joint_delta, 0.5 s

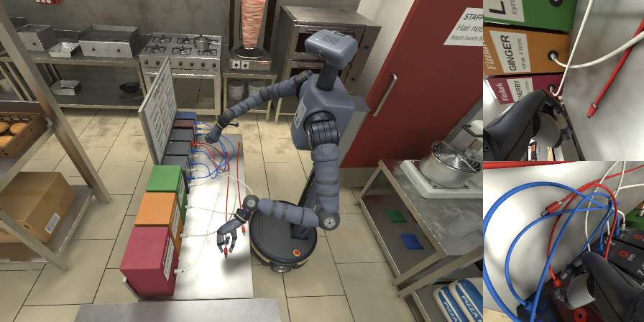R joints 44 40 -66 94 32 -54 -60, 604 -207 82, 71 -42 -57, 1 81 -59, 9, tips 16 30 124, 15 65 125, 7 44 71, -10 40 64, -22 40 56. L joints -18 35 1 111 -20 -67 12, 402 508 72, -8 73 -68, -99 -11 0, 9, tips 16 -30 124, 15 -64 125, 6 -43 74, -10 -40 66, -22 -39 59. Torso joints 833. Base. Camera 366 924 1002, 1 -72 -70, -100 -7 6

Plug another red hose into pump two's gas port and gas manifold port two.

R408497575595321458744501t499499500i500500500m499500503r500500502l500500502 L500500500499500500500501t500500499i500500500m500500499r500500500l500500499 B500500500
